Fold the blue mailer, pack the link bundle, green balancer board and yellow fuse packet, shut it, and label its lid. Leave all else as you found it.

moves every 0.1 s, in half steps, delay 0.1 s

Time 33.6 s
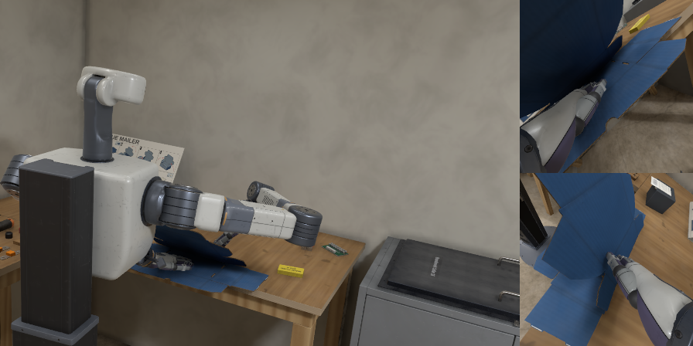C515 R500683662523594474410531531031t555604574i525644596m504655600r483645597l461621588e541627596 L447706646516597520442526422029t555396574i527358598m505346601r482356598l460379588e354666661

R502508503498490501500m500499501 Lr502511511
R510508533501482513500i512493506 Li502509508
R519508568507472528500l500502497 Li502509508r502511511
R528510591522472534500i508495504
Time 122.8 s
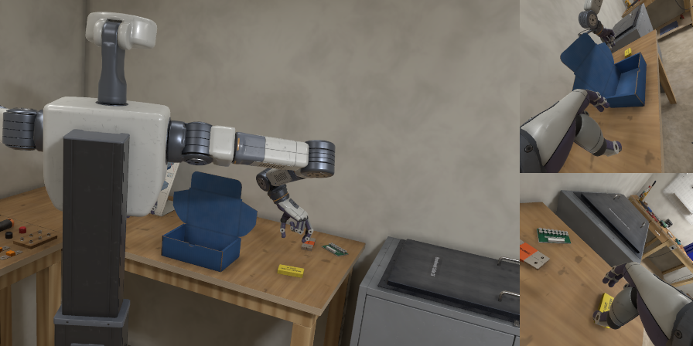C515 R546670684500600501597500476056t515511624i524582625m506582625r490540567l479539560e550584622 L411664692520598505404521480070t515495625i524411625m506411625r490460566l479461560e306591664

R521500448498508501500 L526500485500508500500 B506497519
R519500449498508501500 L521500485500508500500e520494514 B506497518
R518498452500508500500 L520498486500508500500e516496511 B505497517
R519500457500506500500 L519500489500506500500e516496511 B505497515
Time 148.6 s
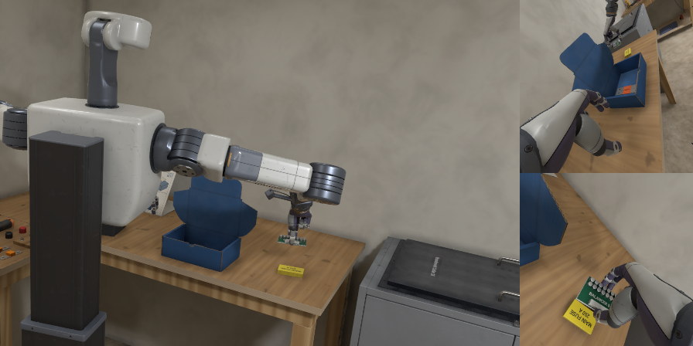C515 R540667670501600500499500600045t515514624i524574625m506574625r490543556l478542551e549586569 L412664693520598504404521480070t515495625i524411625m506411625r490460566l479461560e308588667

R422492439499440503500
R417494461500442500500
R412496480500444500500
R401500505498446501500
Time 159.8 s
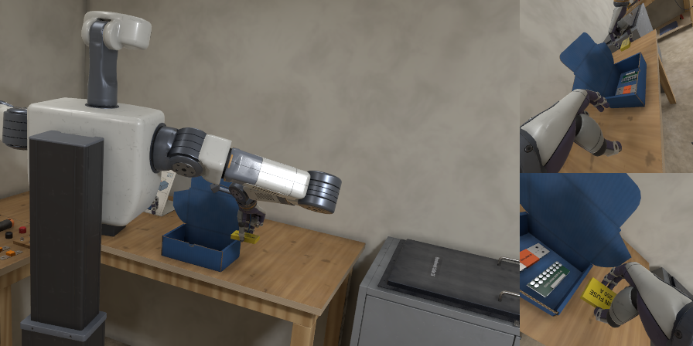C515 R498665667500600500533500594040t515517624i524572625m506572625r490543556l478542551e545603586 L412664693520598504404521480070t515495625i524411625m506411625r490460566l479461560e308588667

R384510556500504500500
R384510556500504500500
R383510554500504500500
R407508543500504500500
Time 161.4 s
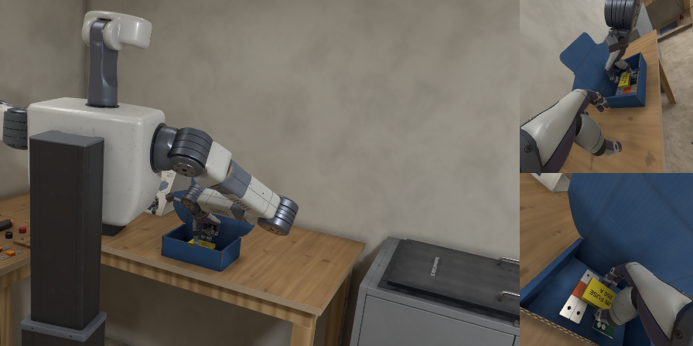C515 R467685684500600500538500593040t515517624i524572625m506572625r490543556l478542551e524627610 L412664693520598504404521480070t515495625i524411625m506411625r490460566l479461560e308588667

R500516500t500503500i500499500m500498500
Rt500499500i500501500m500501500
Rt500497500i500503500m500503500
Rt500495500i500505500m500505500
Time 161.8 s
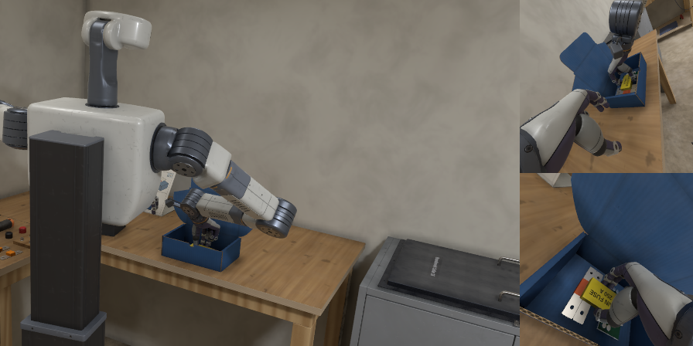C515 R467688684500600500538500593043t515515624i524574625m506573625r490543556l478542551e524628610 L412664693520598504404521480070t515495625i524411625m506411625r490460566l479461560e308588667

Rt500494500i500508500m500509500r500498504l501498502
Rt500498500i500506500m500507500r500499504l500499503
Rm500504500r500498507l501498506
Rl500499503
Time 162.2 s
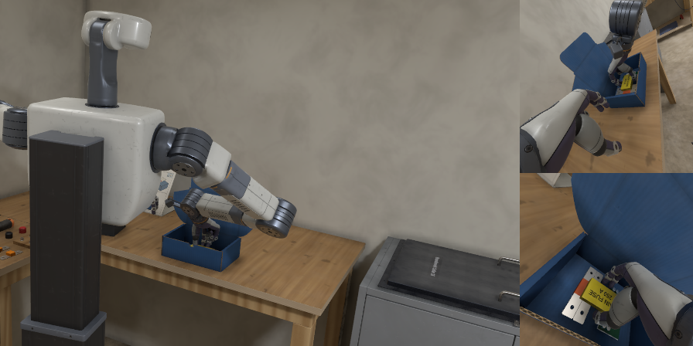C515 R467688684500600500538500593056t515511624i524581625m506582625r490542559l478541553e524628610 L412664693520598504404521480070t515495625i524411625m506411625r490460566l479461560e308588667

Rr500500503l501498503
Rr500500502l500499503
Rr500500502
hold
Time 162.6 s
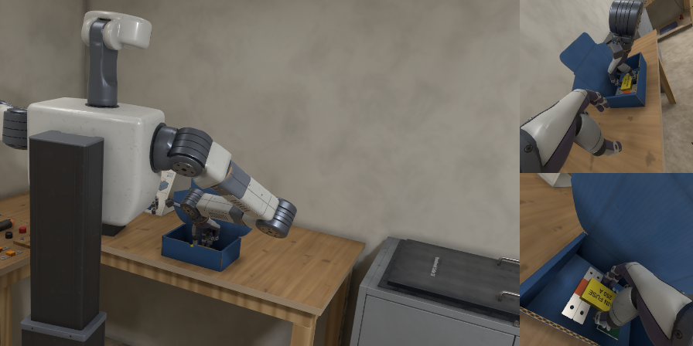C515 R467688684500600500538500593055t515512624i524582625m506582625r490541565l478539559e524628610 L412664693520598504404521480070t515495625i524411625m506411625r490460566l479461560e308588667

Rr500500501
R500478496502500499500t500504500i500498500m500498500
R501440486505500497500t500511499i499495500m500495499r500500499l501501499e518480499
R506412475509500499500t500505500i500497500m500497500r499500500l501500500e532468491 L502496499502498499500
R514408469513498502500t500499500i500499500m500499500r500500501l500500501e540462477 L508486498502494496500
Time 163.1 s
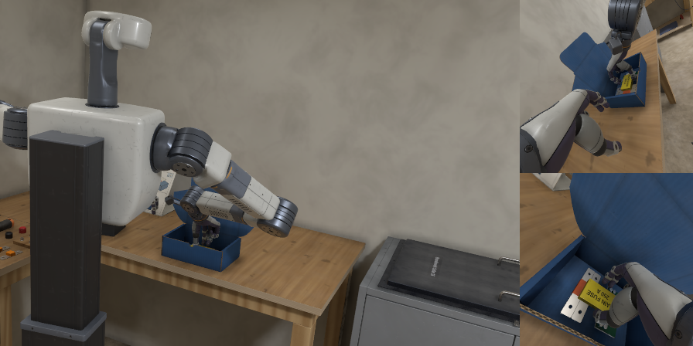C515 R467681682501600502538497593046t515518624i524578625m506579625r490541565l479539559e527625609 L412664693520598504404521480070t515495625i524411625m506411625r490460566l479461560e307588666

R528422465514498508500t499508500i500489500m500490500e549460453 L522470494506488490500t500490500i500512500m500512500
R542438461518498515500i500488500m500488500e559452426 L536452490509480483500
R557454455522500522500t500501500i500499500m500499500e568438398 L547436489513472479500t500490500i500512500m500512500
R572462449526500529500t501510498i499496499m500496499r500500498l501500499 L557418490517462474500t500491500i500512500m500512500
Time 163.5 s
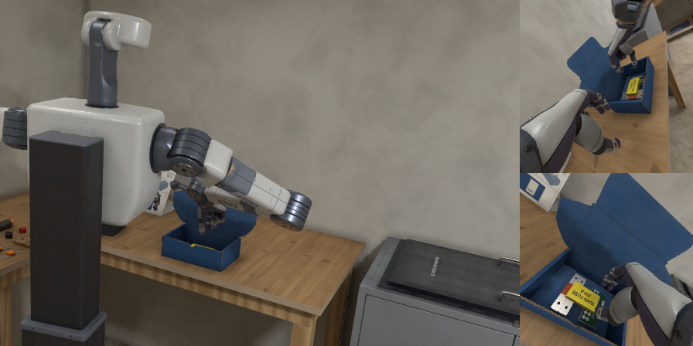C515 R474666676494599514537490592029t515525624i524568625m506569625r490541566l478539560e538615596 L417657692527596511409529472051t515487625i524421625m506422625r490460566l479461560e305598663

R580464446529498534500t500502500i500497500m500497500r499500500l501500500 L567406491520456470500t500491500i500510500m500505500
R585466450528498537500 L575402493517454469500t500490500i500505500m500505500
R580468462525502534500t500503500i500498500m500498500 L581410499513456471500t500496499i500503499m500504499
R577468481519506533500t500499501m500499500 L586420505512458477500i500501500m500501500
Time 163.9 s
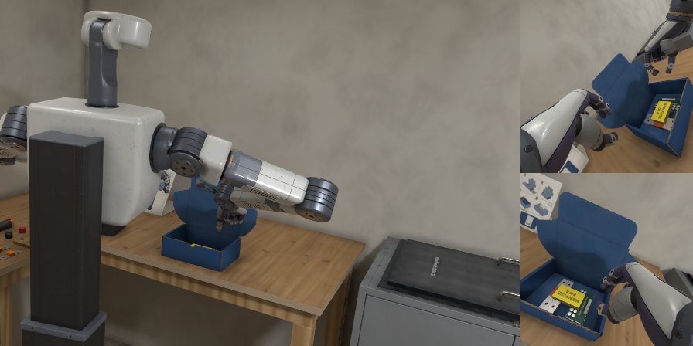C515 R488659666473591532540481590025t515527624i524566625m506567625r490540566l479539560e548594570 L431639691539587531427549452031t515476625i524432625m506430625r490460566l479461560e314618660

R572468497515510533500t500504499i500497499m500497499r500500499l500500499 L592430511510458485500t500494498i499503499m500502499e641556531
R569468515509514532500t500499500i500501500m500500501r501500500l500501500 L597440515505460493500t501484496i499507498m500506498r500500497l500500498e658530537
R566466529504520530500t500499500m500501500l500501500 L603448518499462498500t500501500i500499500m500501500r500500499l500500499e668510534
R560466544499522531500l500500501 L608460522495464503500t500500501i500500501m500501500e672492524
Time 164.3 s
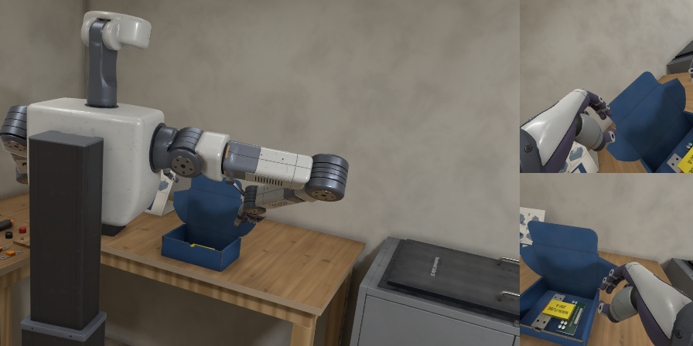C515 R502652667457580542551483584021t515529624i523565625m506566625r490540566l479539559e548581562 L449625694536582545449558437016t516467622i523437624m506435624r490460565l479461558e343626666

R555466551497524530500 L610462526493464504500t499507502i501496501m500497501r500500502l500500501e670476514
R556466555496524528500 L609466529491466505500t500503501e663454509
R549468548495522524500 L596470525491470505500m500499501l500500501e635434509
R529480529497512515500 L559480514496482505500e578448507
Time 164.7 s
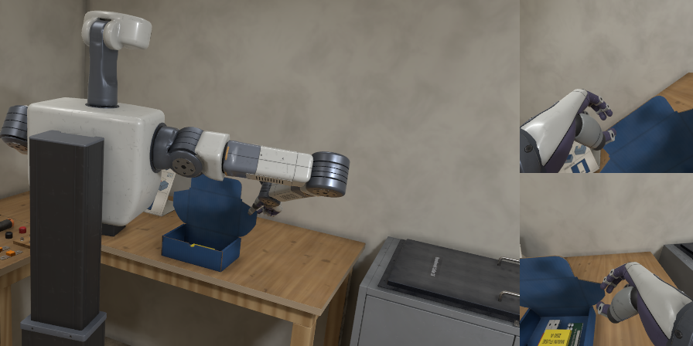C515 R513645677449571548566496575024t515528624i523567625m506567625r491540566l479539560e548582564 L469618700523585547465553423025t515473624i524433625m506433625r490460566l479461559e374618668

Le530474503
hold
hold
hold
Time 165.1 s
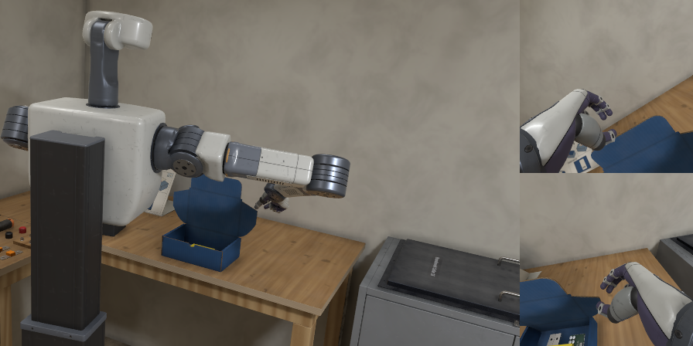C515 R515643680448569550569500573024t515528624i523567625m506567625r491540566l479539560e548582564 L474616701519586548468551420026t515474624i524433625m506433625r490460566l479461560e378615669

hold
R503502501 L504502500
R503504501
L501500497
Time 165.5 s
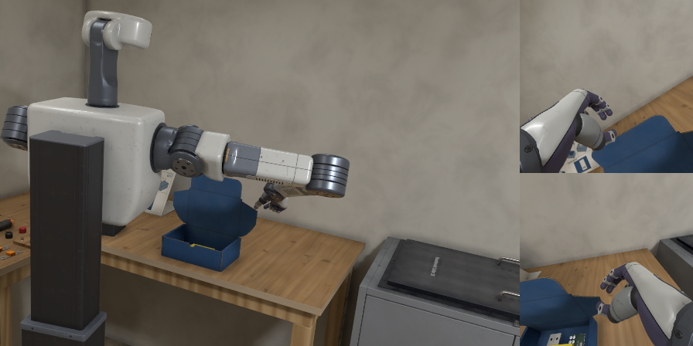C515 R515643680448569550569500573024t515528624i523567625m506567625r491540566l479539560e548583564 L474617701519586548468551420026t515474624i524433625m506433625r490460566l479461560e378615669

hold
hold
hold
L500526500t500499500i500499500m500501500e489492509
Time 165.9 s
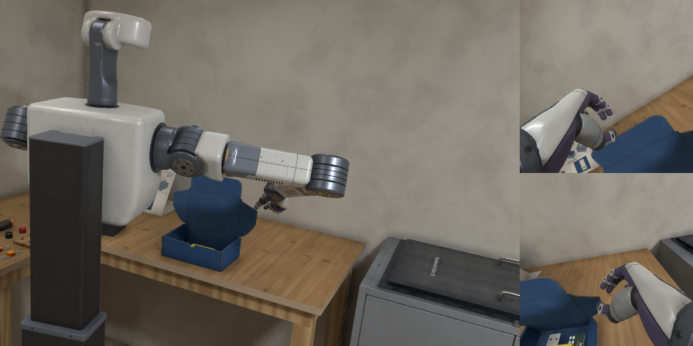C515 R515643680448569550569500573024t515528624i523567625m506567625r491540566l479539560e548583564 L474616700519586548468551420026t515474624i524433625m506433625r490460566l479461560e378615669

L500552500497500499500t500493499i499502500m500503499r500500499l500500499e481482516
L498568501t500498500m500502500r499500500l501500500e480484514
L500562500498500501500t500495499m500503499r500500499l500500499e488500503
L500542500t500498501i500503501m500504501r500500501l500500501
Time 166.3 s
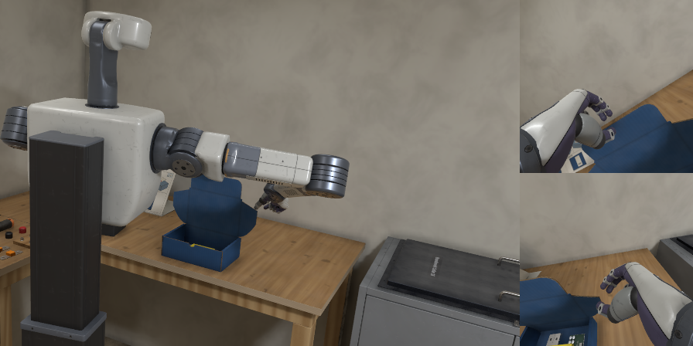C515 R515643680448569550569500573024t515528624i523567625m506567625r491540566l479539560e548583564 L474628700519586547468551420020t515470624i523434625m506435625r490460566l479461559e375613671

L502518499i501503501
Lt500498500i501504500m500504500
Lt500496500i500506500m500506500
Lt500495500i500506500m500506500
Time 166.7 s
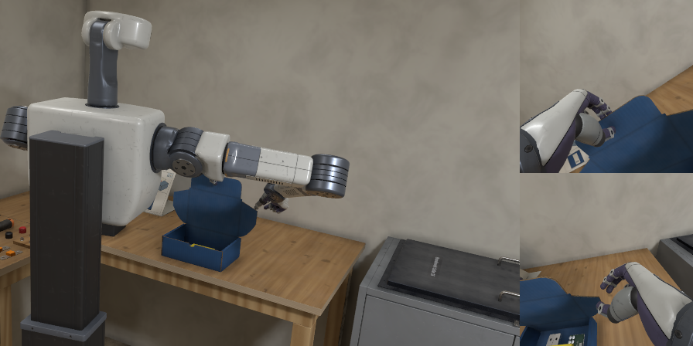C515 R515643680448569550569500573024t515528624i523567625m506567625r491540566l479539560e548583564 L474630700519586547468550420012t515466624i524439626m506441625r490460567l478461560e375614670

Li500506500m500505500
Lt500496500i500507500m500506500
Lt500495500i500507500
Lt500495498i499503498m500503498r500500499l501500499
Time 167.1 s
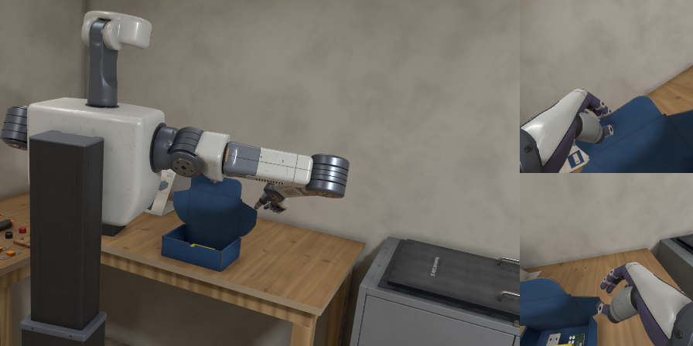C515 R515643680448569550569500573024t515528624i523567625m506567625r491540566l479539560e548583564 L474630700519586547468550420003t515464625i525445627m507447626r490460567l478461560e375613670

Lt501486494i498507496m499504496r500500497l501500497
Lt503478491i497510495m499507495
L499500498502500499500t503479491i498508496m499509495r500500497l501500497
L493502488515500494500r500500497l501500497
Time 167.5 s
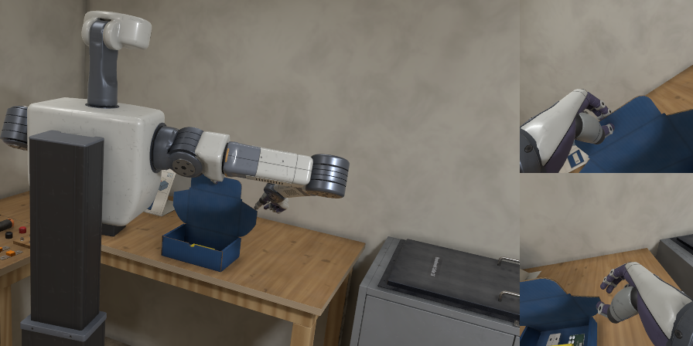C515 R515643680448569550569500573024t515528624i523567625m506567625r491540566l479539560e548583564 L474630700519586547468550420000t515461624i524447625m506447625r490460564l479461557e375614670

L488506475530500487500i498509496r500500497
L484510465539500484500r500500497l500500498
L484514465541500483500t502481493m499510495r500500497l500500498e483526491
L487520470541500483500
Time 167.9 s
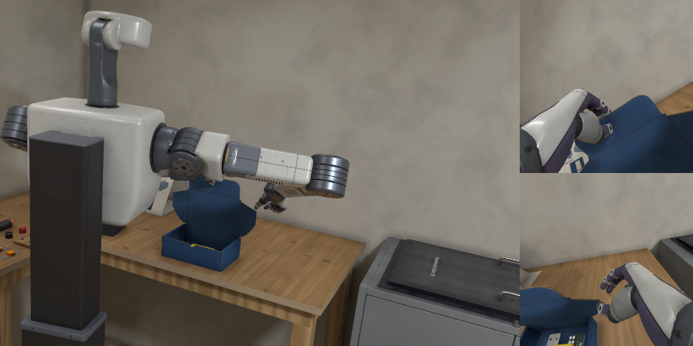C515 R515643680448569550569500573024t515528624i523567625m506567625r491540566l479539560e548583564 L472631695525574562472567431000t515460623i524446625m506447625r490460560l479461554e373618669

L490526476542500485500r500499497l500499498
L491534477542500485500
L492542482542500485500e502528483
L494554485540500486500e508528479
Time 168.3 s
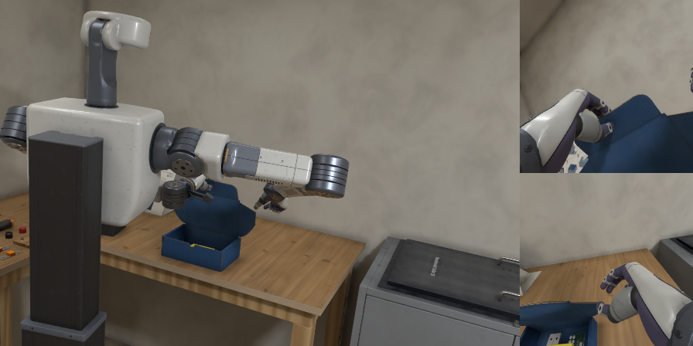C515 R515643679448569550569500573024t515528624i523567625m506567625r491540566l479539560e548583564 L470634690534546582483589457000t515458623i525444625m506445626r490459557l479460552e371624666

L496560489540500486500t502486494i496513495m499513493r499499499l500499499e514534473
L497566495539500484500e512552458
L500564500538500485500t501490496i497510497m500511495e512560449
L500552504529498490500t501495498i500502499m500503499r501500500e511552452
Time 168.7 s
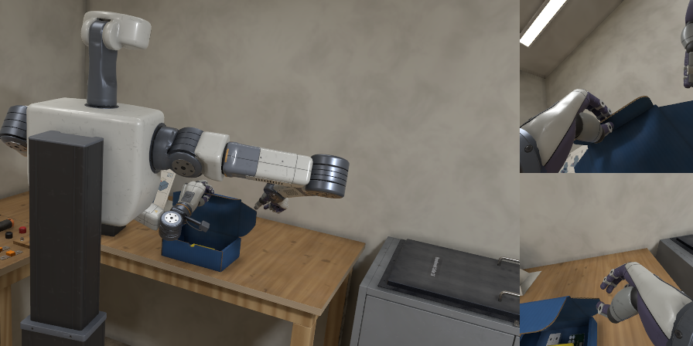C515 R515643679448569550569500573024t515528624i523567625m506567625r491540566l479539560e548583564 L470642688537521590493598480000t515459623i523446625m505446625r490459556l478459551e373629661

L500536504519498493500t501499499i502497500m500497501r501501501l500501501e510532466
L500520504t500500499i502495500m500495501e506516483
Lt500499499i501499500m500499500e500508493
L497498495t500502500i500499500m500499500e489510493
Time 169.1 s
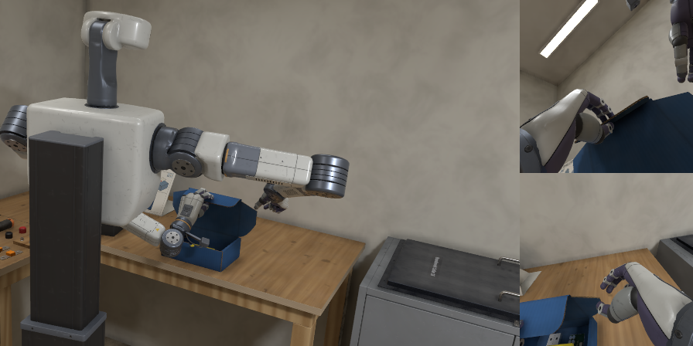C515 R515643680448569550569500573024t515528624i523567625m506567625r491540566l479539560e548583564 L469647688537508592497600492004t515459623i526440626m506440626r491460557l478460552e374637654

L493490483498500501500t500510501i500492500m500492499r500500502l501500502e480516489
L483480471t500511501i500491499m500491498r499500504l501502503
L474476467494500501500t500509501i499493499m501493498r500501504l501501505
L461476477482502501500t500505501i498497499r499499504
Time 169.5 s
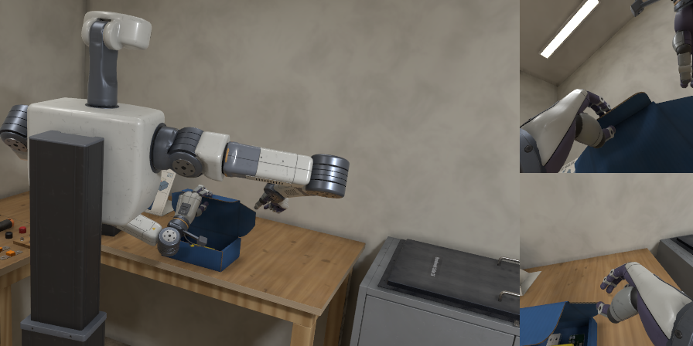C515 R515643680448569550569500573024t515528624i523567625m506567625r491540566l479539560e548583564 L467644684538509592497600491022t515468624i526432625m506432625r490460560l479461554e371639653

L445480493467506503500i497499500r500499503l500500503
L426484516452510505500t500502500i498501500m500501500r500499503
L412490531441512507500t500501500i500503500m500502500r500500502l500500502e382476528
L407492543436510505500i501503500r500500502e379464527
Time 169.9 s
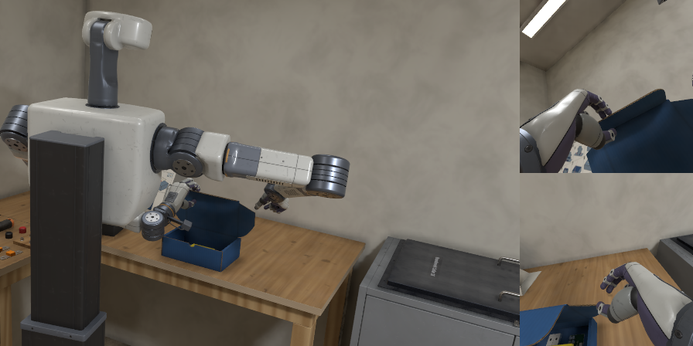C515 R515643680448569550569500573024t515528624i523567625m506567625r491540566l479539560e548583564 L453641684542538582492592461027t515472624i523431625m507430625r490459565l479461559e351638657

L413494546434510502500m500503500e385454521
L424496552432510496500m500503500e391448515
L436500556432510491500e403444513
L449502563433508484500e417444512
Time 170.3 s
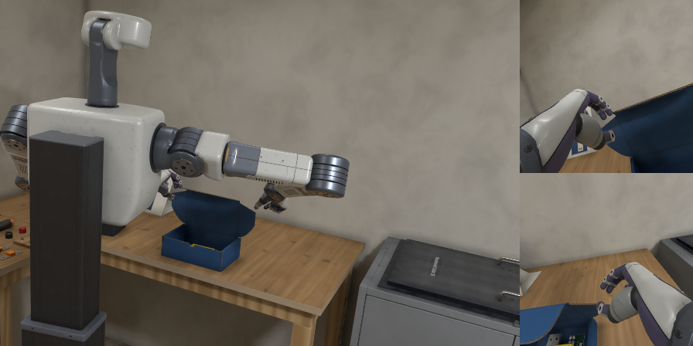C515 R515643680448569550569500573024t515528624i523567625m506567625r491540566l479539560e548583564 L438642693548569554489566425025t515473624i524433625m507433625r490459566l479461559e329628661

L460502565435506480500i500501500e432444510
L473504569435504476500e449450509
L481504574434502471500e463454508
L484506576433500469500e474458511
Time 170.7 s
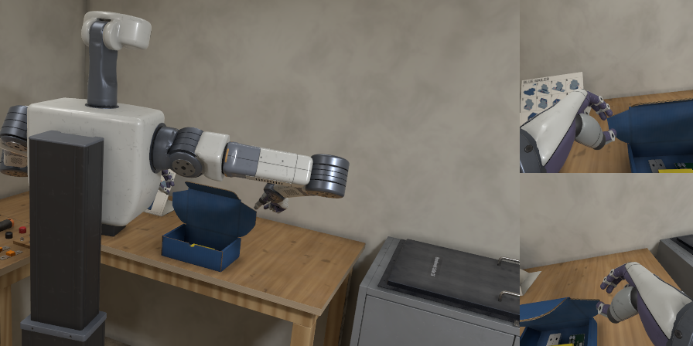C515 R515643680448569550569500573024t515528624i523567625m506567625r491540566l479539560e548583564 L432643705562577519494528404024t515473624i524434625m507434625r490459566l479461559e318618663

L487506573439498471500e485458514
L491504547460498479500
L497502518483500491500
L500502500
